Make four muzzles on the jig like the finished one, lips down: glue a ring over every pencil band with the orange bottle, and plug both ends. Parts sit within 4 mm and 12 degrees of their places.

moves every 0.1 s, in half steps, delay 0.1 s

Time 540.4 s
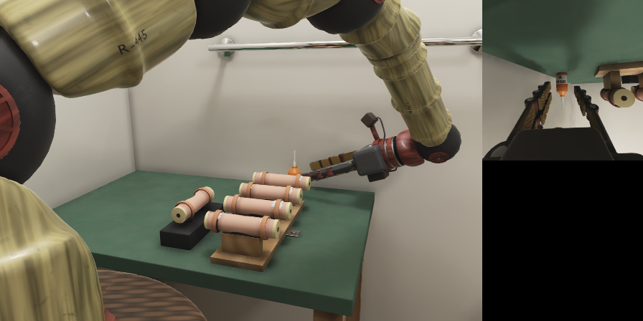C515 R541571482426538556440500420051e529481387

hold
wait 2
R491498505
R484500512
R475504517
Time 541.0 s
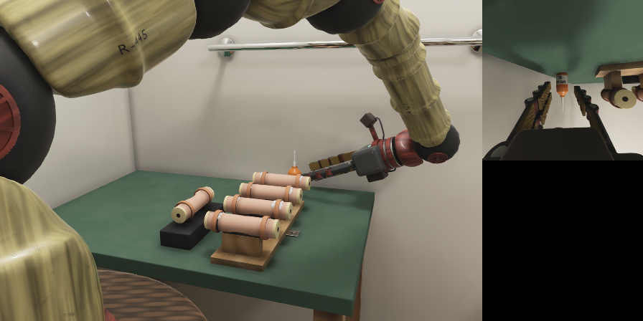C515 R540571483426538556440501420051e529481387

R472506519
R470508520
R472508519
R478506513
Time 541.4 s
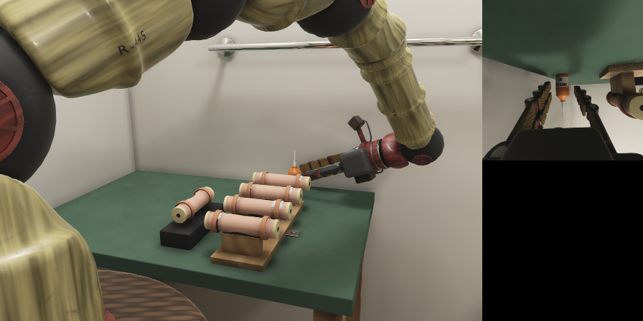C515 R535573487426538556440500420051e527482390

R483502510500500500476
hold
R496496500
hold
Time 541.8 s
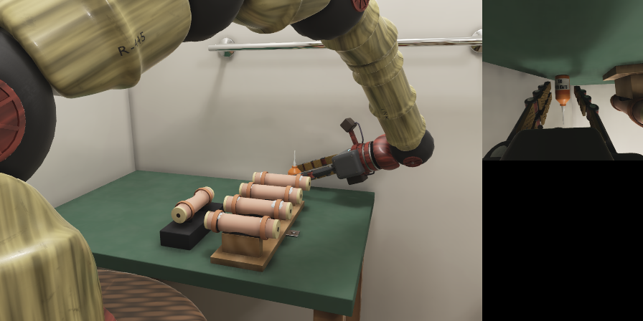C515 R532574489426538555440500420050e525483391

hold
hold
hold
hold
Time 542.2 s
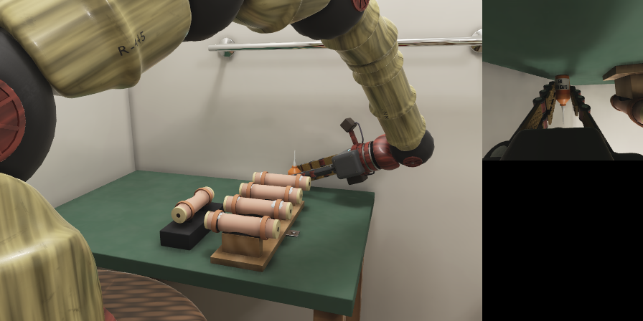C515 R532574489426538556440500420030e525483391

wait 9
R499488498
R495476499
R483458498500498500500
R464444498500492500500
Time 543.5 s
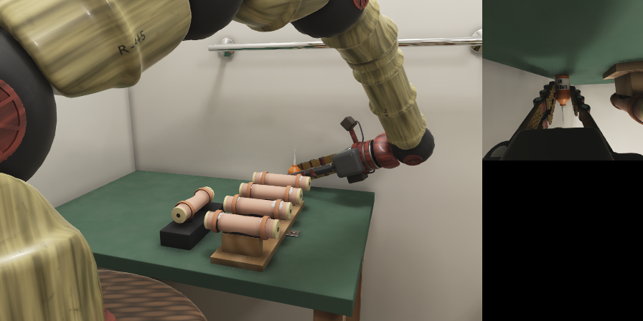C515 R532573490426538556440500420030e525481391

R436438501500486500500
R406438502500480500500
R381450502500476500500
R368464503500474500500
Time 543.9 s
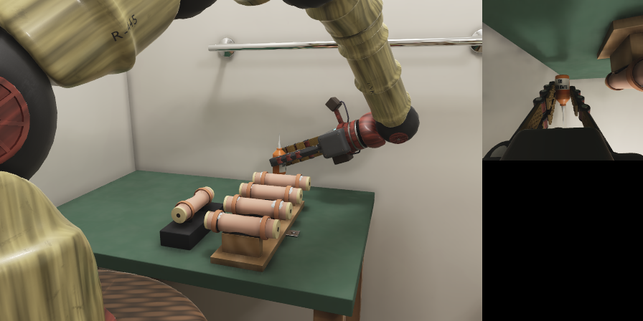C515 R520562490422538549447500415030e519471393

R360480503500472500500
R359490504501472502500
R358502502501472502500
R358510502500472500500
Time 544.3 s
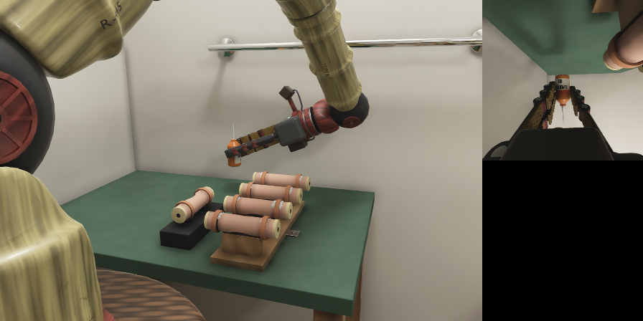C515 R492557491414538534463500407030e506465399

R367524502500474500500
R378538502500476500500
R406552502501480502500
R432552503501486502500
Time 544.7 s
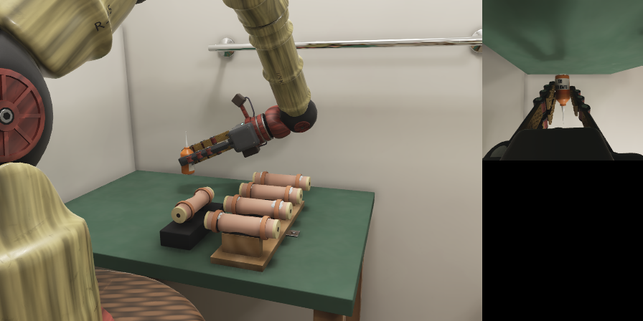C515 R465563491409538517481500402030e494467407

R464548498
R485534497500498500500
R496520498
R499508498
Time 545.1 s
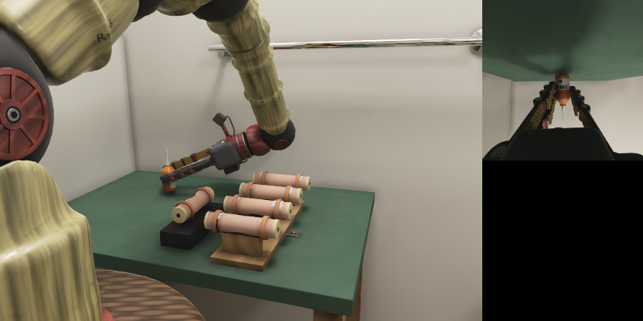C515 R456573492408537511488500401030e490476412

R499500498
hold
hold
R499498498502500499522
hold
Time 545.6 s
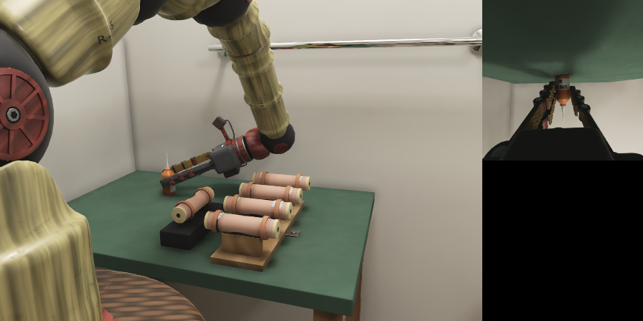C515 R456574492408537511488500401030e490477412

R499498498500500500500
hold
hold
hold
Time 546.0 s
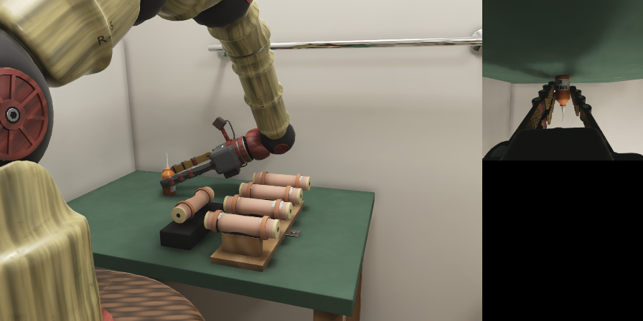C515 R456575492408537511488500401036e490477412

hold
hold
R496496498
hold
hold
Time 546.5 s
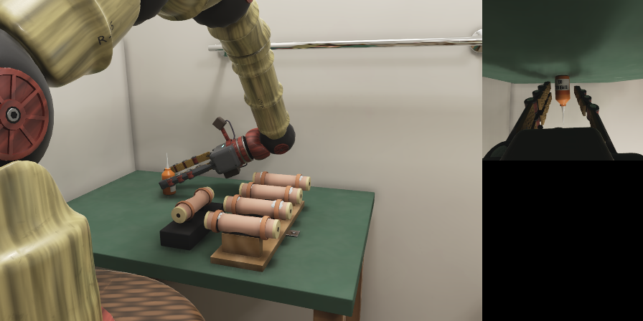C515 R456575492408537511488500401052e490477412

R499496498
hold
R499494498
R501486497
R502470496
R507446496
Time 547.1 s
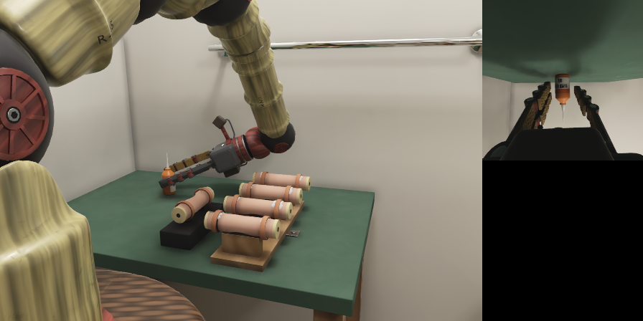C515 R456573492408537511488500401052e490476412

R511422496500500496500
R509404492498500489500
R502392487499500482518
R486400471497498471500
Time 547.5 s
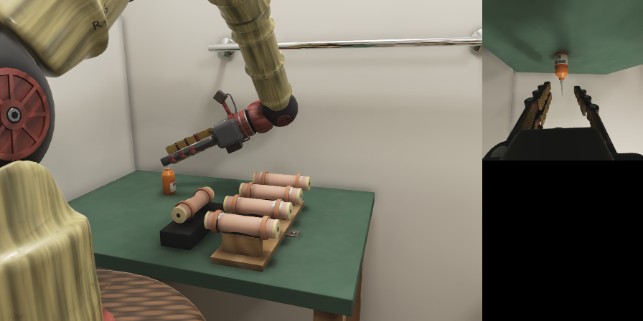C515 R458558491410542512487500401052e489465408

R471414454494498462500
R459436443495500459500
R456456440497500463500
R464476450495498473500
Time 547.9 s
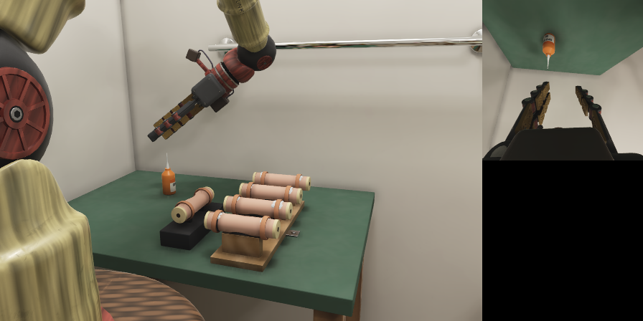C515 R452542482423563511487501401061e479439395

R475488466496498481500
R490496483
hold
hold
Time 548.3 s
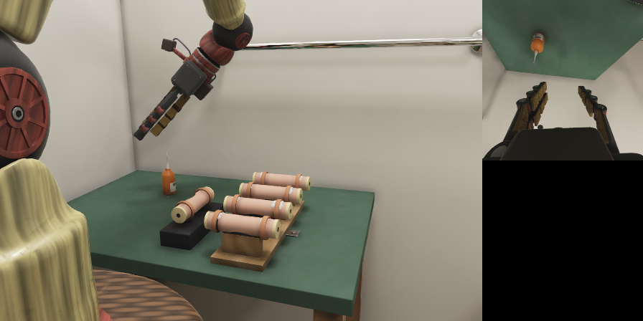C515 R448540476431572509488501401070e472429387

R499496498
hold
hold
hold
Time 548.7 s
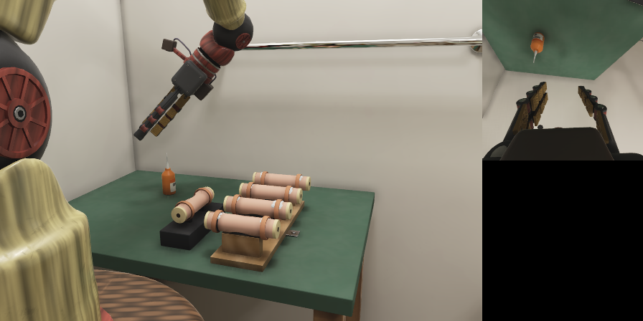C515 R448540476431572509488501401070e472429387

R499496498
hold
hold
hold
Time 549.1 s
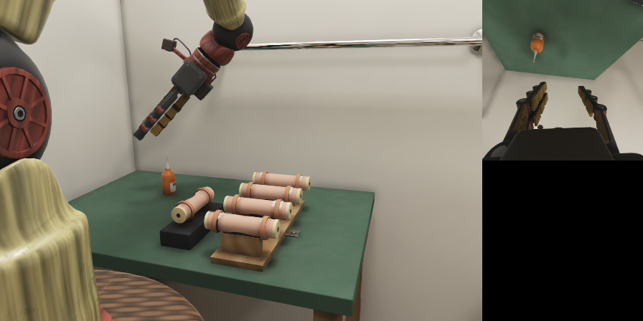C515 R448540476431572509488501401070e472429387

done
